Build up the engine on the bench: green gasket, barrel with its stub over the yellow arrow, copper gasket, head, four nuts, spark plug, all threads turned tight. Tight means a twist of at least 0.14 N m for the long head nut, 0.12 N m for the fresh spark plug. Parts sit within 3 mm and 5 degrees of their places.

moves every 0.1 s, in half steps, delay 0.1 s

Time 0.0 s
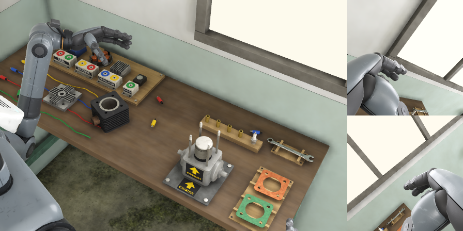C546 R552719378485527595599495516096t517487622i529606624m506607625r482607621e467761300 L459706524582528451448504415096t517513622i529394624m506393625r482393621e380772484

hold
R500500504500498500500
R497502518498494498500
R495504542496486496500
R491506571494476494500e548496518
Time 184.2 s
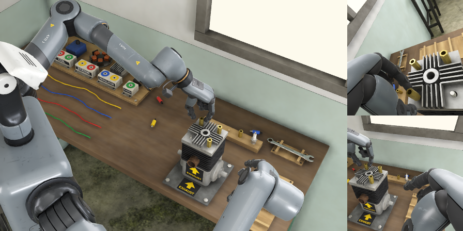C546 R546732423451582530552500586071t516487622i529605624m506544575r487540566e497732334 L523748496500600499400500505012t517473624i525432626m506457575r487460566e420693545

L471500492i499507498
L478500500i499511498
L489500511i499513497
L504500524i499514497
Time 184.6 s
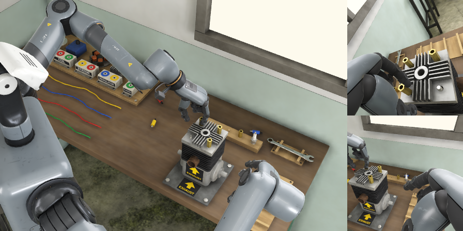C546 R546733423451582530552500586071t516487622i529605624m506544575r487540566e497732334 L518748494500600499400500505015t517473624i526426626m506457575r487460566e417693546

R498500506 L520502531e504496498
R502502506 L532504528
R504502502 L537506513i500494502
L526506496i501490504
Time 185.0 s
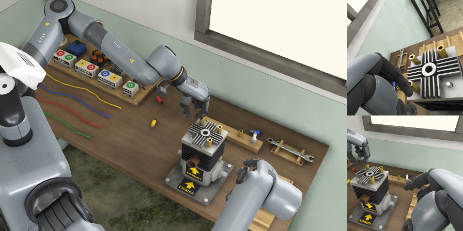C546 R545732424451582530552500586071t516487622i529605624m506544575r487540566e497732334 L520747499500600499400500505005t517473624i524447621m506457575r487460566e417692546

L507502481i501488504
R500498494 L488498477502500500500i501492502
L474498478i500495501
L469498488
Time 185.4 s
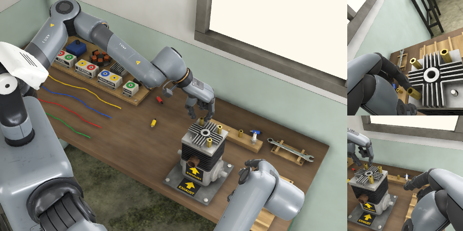C546 R546732423451582530552500586071t516487622i529605624m506544575r487540566e497732334 L523748496500600500400500505012t517473624i525432625m506457575r487460566e420693545

R498500504 L475500494i500504500
L512500503i499507499
L545500509i499509498
L539500509i499507498
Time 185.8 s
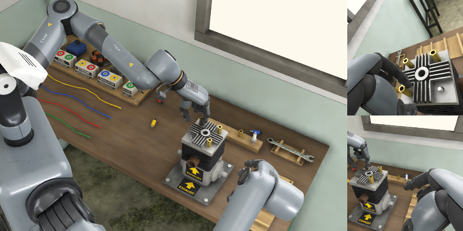C546 R545732423451582530552500586071t516487622i529605624m506544575r487540566e497732334 L520748494500600500400500506014t517473624i526429626m506457575r487460566e420693545

L516502503i500503499
Li500500501
Li500499500
Li500499500
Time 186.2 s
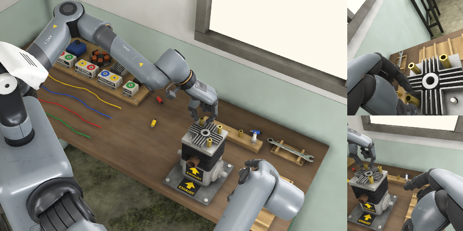C546 R546732423451582530552500586071t516487622i529605624m506544575r487540566e497732334 L525748495500600500400500505010t517473624i525435625m506457575r487460566e423693544

hold
L502492502
L506472506e502482494
L523460516500504500500
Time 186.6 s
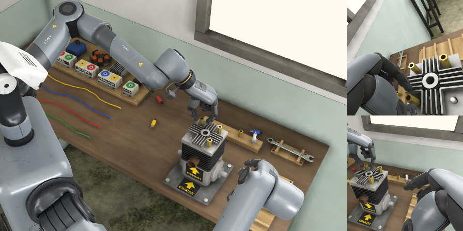C546 R546732423451582530552500586071t516487622i529605624m506544575r487540566e497732334 L525748495500600500400500505011t517473624i525435625m506457575r487460566e423693544

L555470534500508500500
L580486550500512500500
L591496557500514500500
L591506557500512498500e560522467
